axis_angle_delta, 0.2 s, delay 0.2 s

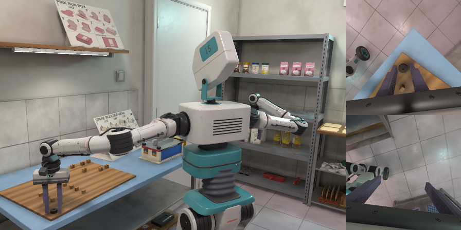R 220 -439 172, 0 0 -100, 0 -100 0, 128. L 110 733 33, 0 0 -100, 27 96 0, 36. Base. Camera -1027 819 635, 86 -47 -19, -48 -88 3

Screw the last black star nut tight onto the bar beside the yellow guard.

left position: 0.0 0.0 0.0; gripper: 0.0
base: 0.0 0.0 0.0
